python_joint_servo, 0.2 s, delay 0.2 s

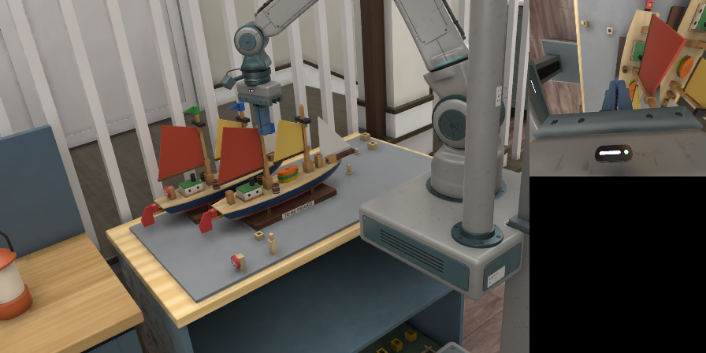R joints -9 21 29 105 -12 57 -59, 459 251 277, 0 0 -100, 98 20 0, 3. Torso joints 569. Base. Camera -566 868 703, 78 -46 -42, -55 -82 -13
arm.servo_j([-0.151, 0.371, 0.506, 1.832, -0.207, 0.991, -1.028])
arm.gripper.move(0.003)
torso.move(0.569)
base.move(0.000, 0.000, 0.000)

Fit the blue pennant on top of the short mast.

arm.servo_j([-0.002, 0.306, 0.447, 1.786, -0.154, 1.084, -1.117])
arm.gripper.move(0.000)
